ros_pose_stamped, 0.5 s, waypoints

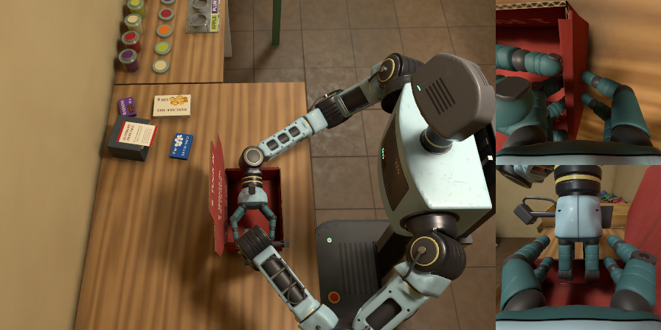R 454 99 963, -3 99 -15, 100 3 0, 80, tips 19 -48 131, 19 48 131, -19 48 131, -19 -48 131. L 455 111 899, 1 -26 -97, -2 97 -26, 6, tips 18 11 127, 19 -10 128, -19 -11 128, -19 11 127. Base. Camera 439 514 2184, 2 -46 -89, -100 0 -3
right_pose: {position: {x: 0.4541, y: 0.0995, z: 0.9632}, orientation: {x: -0.528, y: -0.546, z: -0.454, w: 0.465}}
right_gripper: {position: 0.0800}
right_thumb: {thumb_x: 0.0185, thumb_y: -0.0478, thumb_z: 0.1314}
right_index: {index_x: 0.0186, index_y: 0.0483, index_z: 0.1311}
right_middle: {middle_x: -0.0186, middle_y: 0.0480, middle_z: 0.1308}
right_ring: {ring_x: -0.0186, ring_y: -0.0484, ring_z: 0.1311}
left_pose: {position: {x: 0.4548, y: 0.1115, z: 0.8989}, orientation: {x: -0.012, y: 0.991, z: -0.129, w: 0.005}}
left_gripper: {position: 0.0056}
left_thumb: {thumb_x: 0.0184, thumb_y: 0.0114, thumb_z: 0.1274}
left_index: {index_x: 0.0186, index_y: -0.0104, index_z: 0.1280}
left_middle: {middle_x: -0.0186, middle_y: -0.0106, middle_z: 0.1279}
left_ring: {ring_x: -0.0186, ring_y: 0.0105, ring_z: 0.1269}
base: {forward: 0.0000, left: 0.0000, turn_left: 0.000}

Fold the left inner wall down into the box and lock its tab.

right_pose: {position: {x: 0.4537, y: 0.0997, z: 0.9478}, orientation: {x: -0.530, y: -0.546, z: -0.454, w: 0.464}}
right_gripper: {position: 0.0799}
right_thumb: {thumb_x: 0.0185, thumb_y: -0.0478, thumb_z: 0.1306}
right_index: {index_x: 0.0186, index_y: 0.0476, index_z: 0.1307}
right_middle: {middle_x: -0.0186, middle_y: 0.0482, middle_z: 0.1307}
right_ring: {ring_x: -0.0186, ring_y: -0.0483, ring_z: 0.1313}
left_pose: {position: {x: 0.4556, y: 0.1108, z: 0.8974}, orientation: {x: -0.013, y: 0.995, z: -0.097, w: 0.004}}
left_gripper: {position: 0.0000}
left_thumb: {thumb_x: 0.0194, thumb_y: 0.0117, thumb_z: 0.1276}
left_index: {index_x: 0.0186, index_y: -0.0070, index_z: 0.1269}
left_middle: {middle_x: -0.0186, middle_y: -0.0051, middle_z: 0.1258}
left_ring: {ring_x: -0.0186, ring_y: 0.0047, ring_z: 0.1250}
base: {forward: 0.0001, left: 0.0000, turn_left: 0.000}
